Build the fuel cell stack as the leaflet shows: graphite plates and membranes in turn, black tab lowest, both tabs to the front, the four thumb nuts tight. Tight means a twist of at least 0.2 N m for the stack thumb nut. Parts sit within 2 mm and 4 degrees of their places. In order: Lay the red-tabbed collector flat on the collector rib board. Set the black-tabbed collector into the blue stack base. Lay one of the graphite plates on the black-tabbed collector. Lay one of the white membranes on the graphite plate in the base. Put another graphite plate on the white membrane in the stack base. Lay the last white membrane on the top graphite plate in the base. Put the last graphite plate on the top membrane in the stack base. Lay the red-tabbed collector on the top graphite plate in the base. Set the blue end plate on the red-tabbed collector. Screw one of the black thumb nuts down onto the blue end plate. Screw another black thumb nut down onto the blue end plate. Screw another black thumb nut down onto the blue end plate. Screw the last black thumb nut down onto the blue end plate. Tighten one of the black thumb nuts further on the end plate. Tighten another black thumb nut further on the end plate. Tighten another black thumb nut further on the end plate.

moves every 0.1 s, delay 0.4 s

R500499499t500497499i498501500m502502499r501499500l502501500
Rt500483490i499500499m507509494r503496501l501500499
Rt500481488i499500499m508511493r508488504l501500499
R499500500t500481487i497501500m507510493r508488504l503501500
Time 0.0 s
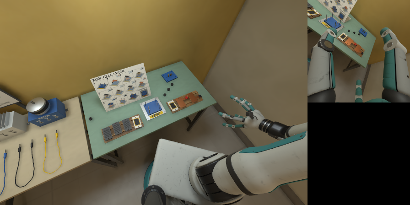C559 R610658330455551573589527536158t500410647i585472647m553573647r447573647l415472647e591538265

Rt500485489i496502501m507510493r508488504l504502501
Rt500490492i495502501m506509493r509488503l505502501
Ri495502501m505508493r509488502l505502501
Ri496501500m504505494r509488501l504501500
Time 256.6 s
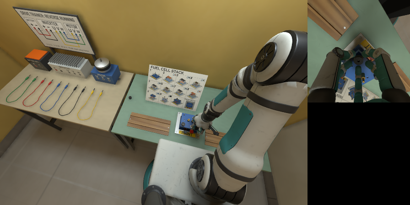C559 R575703323500600500404500528037t500473647i525492646m516521646r484520646l474492647e567542296

R501503498500447500500
R500504499500453500500
R500502500500473500500
R500500499500491500500l497500500
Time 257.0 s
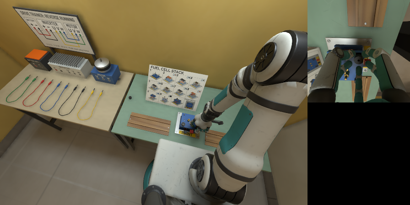C559 R575703323500600500413500451038t500473647i525492646m516521646r484522647l474492647e567542296

Rl499500500
hold
R501500499t500503499i498501500m499499500r501498500l502500500
R501501499501501500500t500506499i496501500m497496500r502496500l504501500
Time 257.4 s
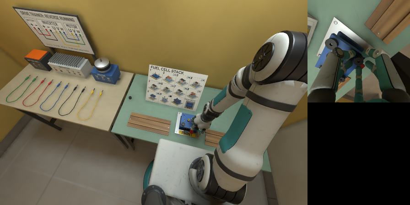C559 R575704323500600500450500413038t500473647i525492646m516521646r484522646l475492646e567543298

Rt500505500i495501500l504501500
R500500499500501500500t500504500i495501500m497496500r503496500l504501500
R500500499500502500500t500503500i495502500m497496500r503496500l504501500
R500500499500503500500t500501500i498501500m499499500r502498500
R501500498500510500500t500507497i490504495m494492495r506492495l510503495
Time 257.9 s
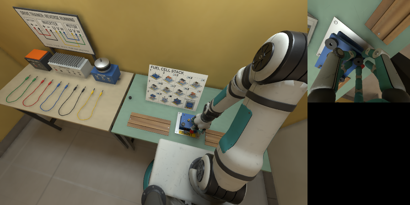C559 R575704323500600500450500413034t500476646i524492647m515520646r485521646l476492646e568543298

R500500498500528500500t500511494i484505490m490487491r509488491l515505491
R500500499500545500500i485505491m491488492
R500500499500552500500t500511494i485505491m491488492r508489492l515504492
R500499499500553500500t500513493i482506489m489486489r510486490l518504489
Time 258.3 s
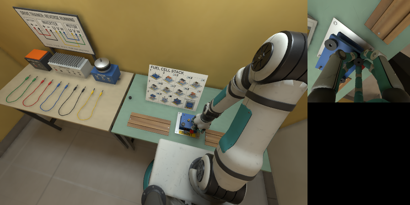C559 R575705323500600500447500415025t500480646i519494647m512516647r488516647l480493647e568543298

R501499499500553500500t500515491i480507487m487484487r511484488l520505487
R501499499500553500500
R500499499500553501500i480506487
R500499498500553501500t500515491i478506486m486483486r512483487l521505487
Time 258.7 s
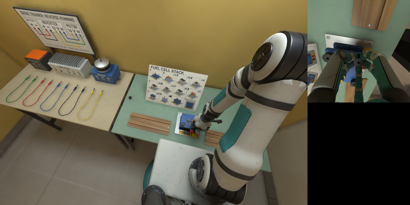C559 R575705323500600500410500457020t500482645i517494645m511514645r490515645l482495645e568544299

R501499498500553500500t500516491r513483487l522505486
R500499499500553500500
R500499499500553500500l522504486
R501499498500553500500
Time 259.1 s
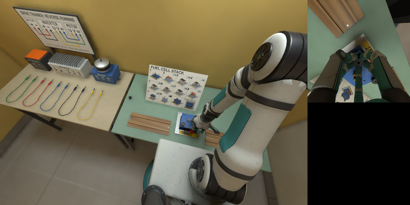C559 R575705323500600500406500533019t500482645i517495645m511514645r489514644l482495645e568544299

R501499498500553500500
R501499498500553500500
R501499498500553501500
R501499498500553501500
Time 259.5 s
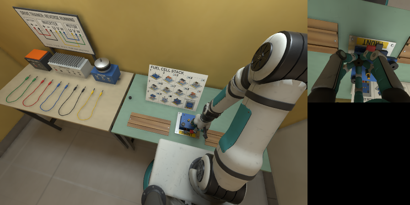C559 R575705323500600500457500590019t500483645i517495645m511514645r489514645l482495645e568544299

R501499498500553500500t500515491m485484487r512483488l521504487
R500499498500553500500
R500499498500553500500
R501499498500553500500
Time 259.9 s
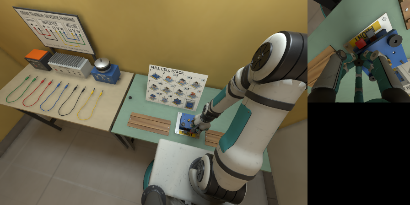C559 R575705323500600500524500597019t500483645i517495645m511514645r490515645l482495645e568544298

R501499498500553500500
R501499498500553500500i479505487r512484488l521503488
R500499498500553500500
R500499498500553500500
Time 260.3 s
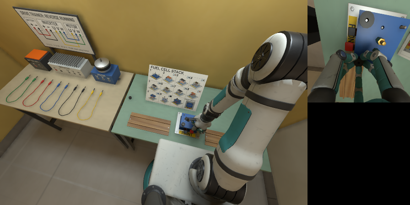C559 R575705323500600500591500542020t500483645i517495645m510514645r489514645l482495645e568544299

R500499498500553500500
R500499498500553500500
R500499498500553501500
R500499498500553501500
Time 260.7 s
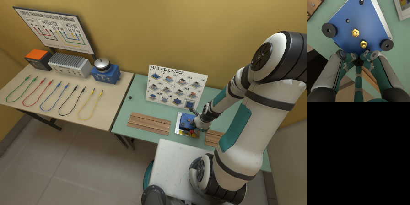C559 R575705323500600500594500466019t500483645i517495645m510514645r489514645l482494645e568544299

R500499498500552500500
R500499498500535500500
R500499498500514500500
hold
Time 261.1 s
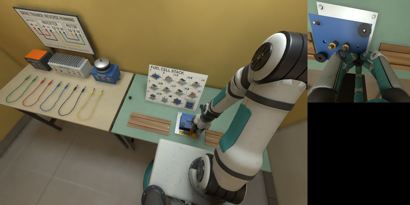C559 R575705323500600500542500409019t500482645i517495645m510514645r489514645l482494645e568544299

hold
R500494499t500514492i482504489m487487489r511487490l519504489
R499488499500497500500t500506497i492502496m494494496r505494496l508502496
R496474501500489500500t500500499i500500499m500499500r500499500l500500499
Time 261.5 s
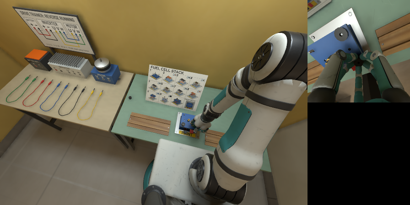C559 R575705323500600501492501400019t500482645i517495645m510514645r489514645l482494645e568544299

R490461505500479500500t500500499i500500499m500500499r499500500l499500500
R481463510500471500500t500496501i503499500m502503500r497504501l496499501
R473477516499467500500t500492502i508497502m505507502r495508502l492497502
R465488522499466500500t500490502i509497502m506509502r494509502l491497502
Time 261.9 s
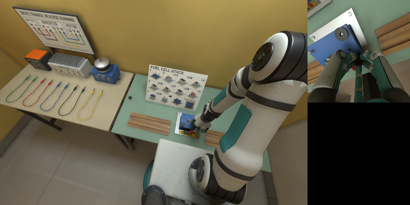C559 R574704322500600500493500400020t500482646i518494646m511514646r489515645l482494645e567543297

R459496525500465500500
R457499526500465500500i504498501
R456500525499466500500t500498500i502499500
R455499525500466501500m501501500l499500500
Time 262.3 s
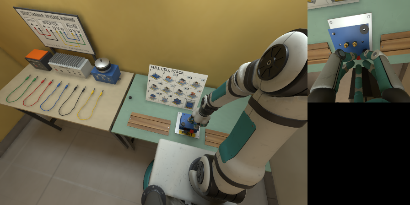C559 R567691328500600500531500405025t500479646i520494645m512516645r488516645l480493645e560536287

R455499525500465501500i501500500
R456499526500465501500
R456500526500466500500
R456500525500466500500
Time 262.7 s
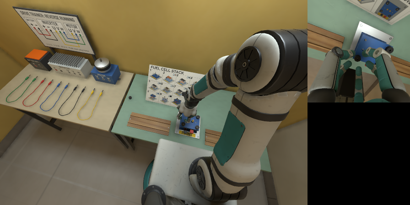C559 R549690338502600499574498433041t500472647i527491647m516523647r483523647l473491647e551537291

R455499525501466501500
R455498525501466501500
R456499525500466500500
R456499526500465500500
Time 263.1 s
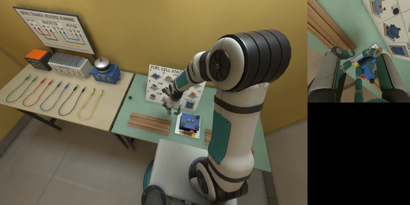C559 R530690350503600499598497478042t500471647i527491647m517523647r483523647l473491647e541542296

R456499526501465501500
R456498525501466501500
R456499525501466500500
R456499525501466500500
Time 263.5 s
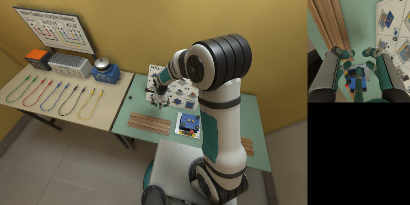C559 R510690361503600501596497529042t500471647i527491647m517523647r483523647l473491647e532547302

R456500525501466500500
R456504525501466501500
R456511525501466501500
R457520525501465501500
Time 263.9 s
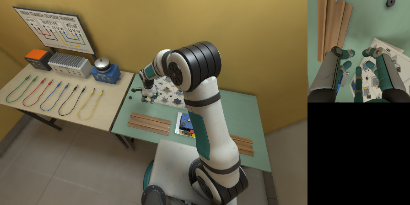C559 R491690373503600503569496573042t500471647i527491647m517523647r483523647l473491647e523555307

R458528524501465500500
R463533521501466500500
R470534517501467501500
R479530512501470502500
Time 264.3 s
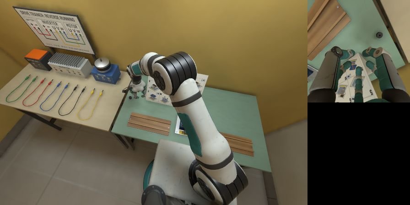C559 R471692384501600504524496597042t500471647i527491647m517523647r483523647l473491647e514568313

R488524507501475501500
R495514503501485501500
R499506500501494501500
R501501499
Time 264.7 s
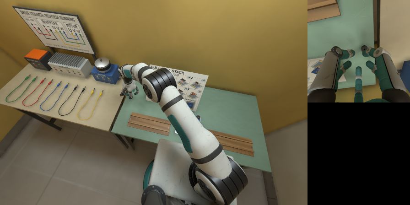C559 R455706394499600504474496596042t500471647i527491647m517523647r483523647l473491647e506590319

hold
hold
hold
hold
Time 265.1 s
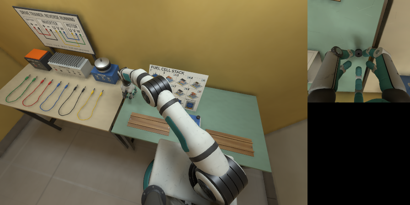C559 R451713396497600504451495587042t500471647i527491647m517523647r483523647l473491647e504599321

hold
hold
R501498498
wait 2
R501498499
hold
R501499499
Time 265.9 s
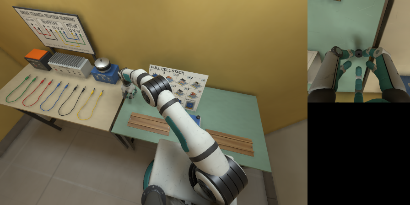C559 R451714396497600504451495587042t500471647i527491647m517523647r483523647l473491647e504599321

R500505498
R500511498
R500514498
R500514498
R501513498500500500500
R501510498
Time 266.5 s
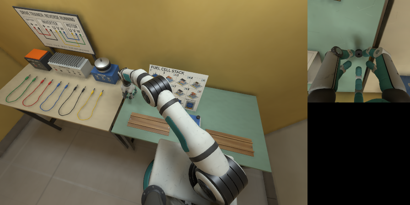C559 R451714396497600504451495587042t500471647i527491647m517523647r483523647l473491647e504599321

R501505499
R500500499500500500500
hold
hold
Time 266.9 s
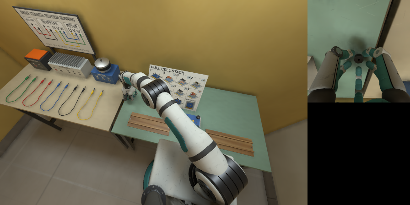C559 R451721396497600504451495587042t500471647i527491647m517523647r483523647l473491647e503605321

Rt500502500i498500500m499499500r501499500l502501500
Rt500505500i495501500m497496500r503496500l505502500
Rt500508500i495502500m495493500r503495500
Rt500505500i495502500m497496500r503496500l505501500
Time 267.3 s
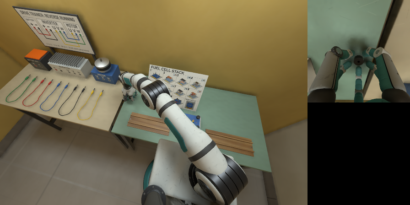C559 R451723396497600504451495587042t500471647i527491647m517523647r483523647l473491647e503606321

Rt500505500i495502500m497496500r503496500l505501500
Rt500502500i497501500l503501500
Rt500506497i492503496m494492496r506493496l508503496
Rt500501500i498501500m499499500r501499500l502501500
Rt500503499i495501498m497497498r503497498l505501498
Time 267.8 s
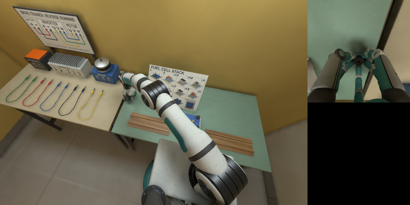C559 R451723396497600504451495587029t500478647i522493647m513518647r486519647l478493647e503606321

Rt500508496i488504494m493490494r507491494l512504494
Rt500514492i481506488m488484488r512484488l519506488
Rt500512494i483505490m489486490r510486491l518506490
Rt500511494m490487491r509487492l516505491
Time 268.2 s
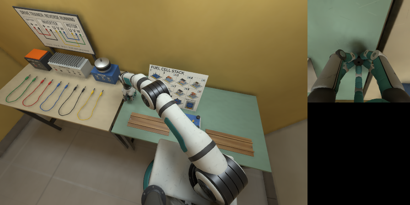C559 R451723396497600504451495587023t500480646i519494647m512516647r488516646l481494647e503606321

Rr510487492l517505491
hold
Ri484504491
R501494498
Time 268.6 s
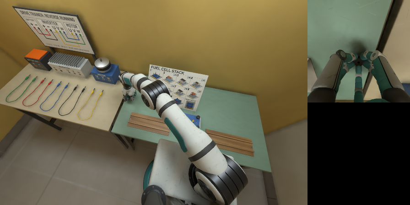C559 R451723396497600504451495587020t500482646i518495646m511514645r489514645l482495646e503606321

R502488498m490488492r509488492l516504491
R503475498500497500500t500510495i485503492r509489492
R505463497500493500500
R511454494500487500500m491489492l515504491
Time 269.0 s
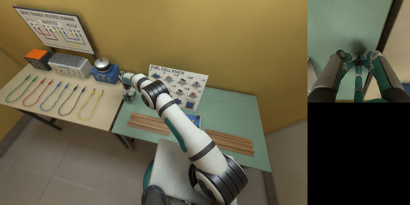C559 R451723396497600504451495587020t500482646i518495646m511514645r489514646l482495646e503606321

R520454490500481499500m491489493r508490493
R531460486499477499500t500510495i486503492m491490493l515504492
R539469482499476499500
R545482479499476499500
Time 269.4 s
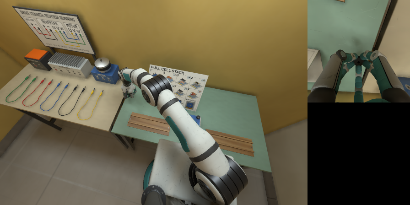C559 R452711395497600504445495583020t500482646i518495646m511514646r489514645l482494646e504597320

R547492477499476499500
R549498477499476499500
R549499477500476499500
R548499477500476499500
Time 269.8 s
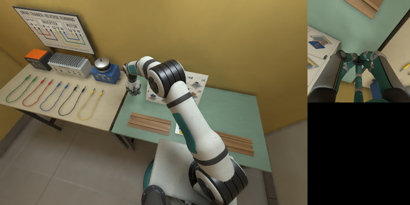C559 R466696389496600503420496560020t500482646i518495646m511514646r489514646l482494646e511576316

R548498477500476499500
R549499477500476499500
R549499477500476499500
R548499477500476499500
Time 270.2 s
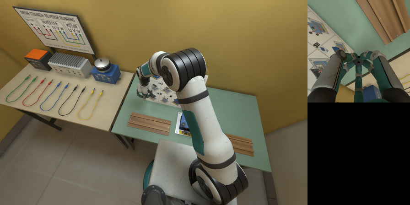C559 R487695379497600501404496528020t500482646i518495646m511514646r489514646l482494646e521563313

R548499477500476499500
R548499477500476499500
R548499477500477499500
R548499476500477498500
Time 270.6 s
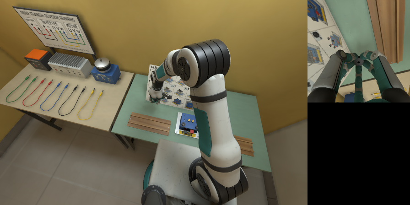C559 R507695370497600500400497493020t500482646i518495646m511514646r489514646l482494646e530554309

R549499477500476498500t500509495i486502493r508491494l515503492
R548499477500476499500
R546500478500476499500
R541500481501476499500
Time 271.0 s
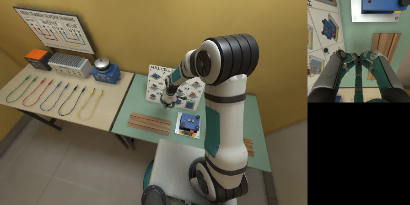C559 R528695361498600500409498459020t500482646i518495646m511514646r489514646l482494646e540548305

R534499484501476499500
R524499488500479499500
R514499492500483499500
R507501496500490500500
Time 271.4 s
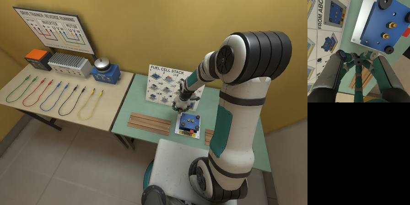C559 R545695352499600500426499433020t500482646i518494646m511514646r489514646l482494646e549544302

R503502498500496500500
hold
hold
hold
